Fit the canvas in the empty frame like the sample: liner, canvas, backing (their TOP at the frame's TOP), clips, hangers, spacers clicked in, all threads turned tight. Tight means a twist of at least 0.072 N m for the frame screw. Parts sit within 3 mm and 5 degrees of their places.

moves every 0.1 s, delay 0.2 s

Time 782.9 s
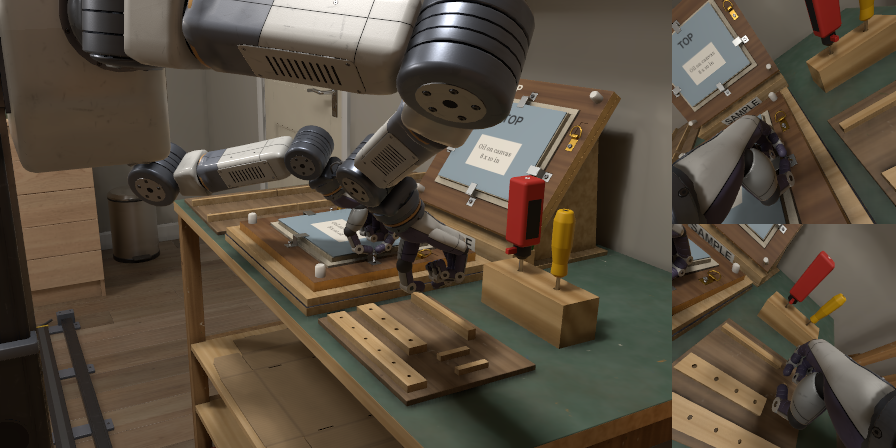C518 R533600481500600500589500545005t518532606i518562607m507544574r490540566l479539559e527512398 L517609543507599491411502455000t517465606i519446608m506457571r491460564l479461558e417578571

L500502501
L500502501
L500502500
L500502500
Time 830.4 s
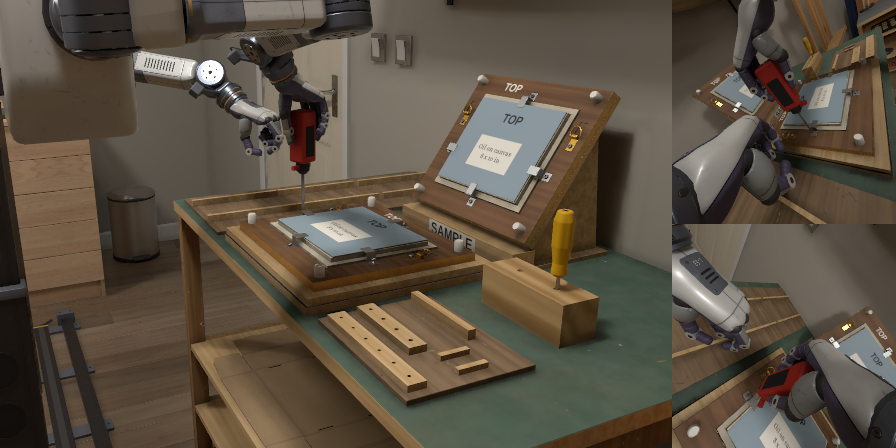C518 R480568612503600495562502579035t516521624i522571625m505572625r487571621l473568610e500502521 L460584634519597483410524537005t517467606i518439608m506457574r491460565l478461559e350528657

R500502496
R500503498
R499503500
R499502500
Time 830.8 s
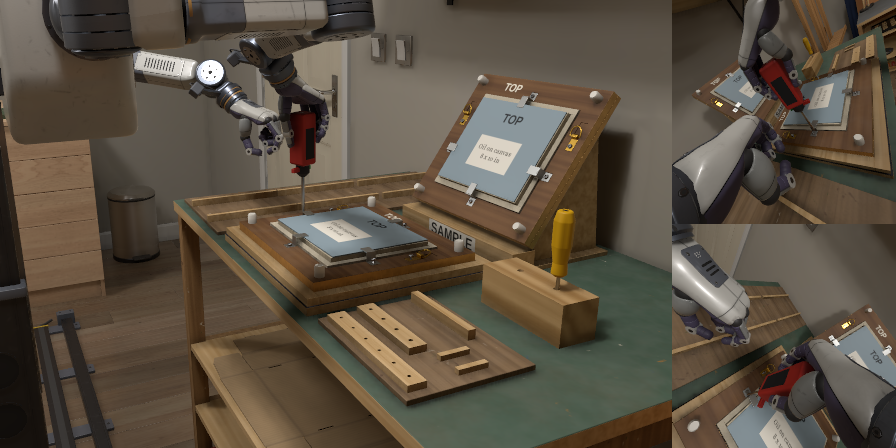C518 R481569610503600495562502579035t516521624i522571625m505572625r487571621l473568610e501502520 L460583634519597483410524537005t517467606i518439608m506457574r491460565l478461559e350528657

R500501500
hold
R500500500
R500501500
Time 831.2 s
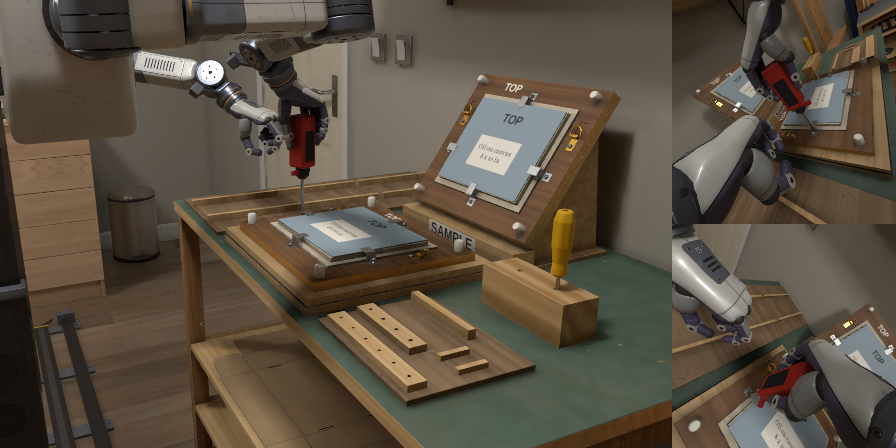C518 R480570610503600495562502579035t516521624i522571625m505572625r487571621l473568610e501503520 L460584634519597483410524537005t517467606i518439608m506457574r491460565l478461559e350528657

hold
hold
hold
hold
